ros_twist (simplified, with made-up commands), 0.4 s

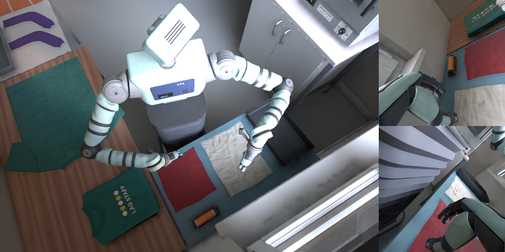R 304 -74 51, 0 -1 -100, -25 97 -1, 41, tips 13 13 105, 18 66 106, 4 66 105. L 432 243 205, -1 1 -100, -81 59 1, 41, tips 13 -13 105, 18 -66 106, 4 -66 105. Base. Camera 569 -14 1258, -33 5 -94, 23 97 -3

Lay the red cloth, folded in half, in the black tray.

right_twist: {linear: {x: 0.000, y: -0.001, z: 0.000}, angular: {x: 0.00, y: 0.00, z: 0.00}}
right_gripper: {position: 0.042}
right_thumb: {thumb_x: 0.000, thumb_y: 0.000, thumb_z: 0.000}
right_index: {index_x: 0.000, index_y: 0.000, index_z: 0.000}
right_middle: {middle_x: 0.000, middle_y: 0.000, middle_z: 0.000}
left_twist: {linear: {x: 0.081, y: -0.201, z: -0.106}, angular: {x: 0.00, y: 0.00, z: -0.57}}
left_gripper: {position: 0.042}
left_thumb: {thumb_x: 0.000, thumb_y: 0.000, thumb_z: 0.000}
left_index: {index_x: 0.000, index_y: 0.000, index_z: 0.000}
left_middle: {middle_x: 0.000, middle_y: 0.000, middle_z: 0.000}
cmd_vel: {linear: {x: 0.000, y: 0.000}, angular: {z: 0.000}}
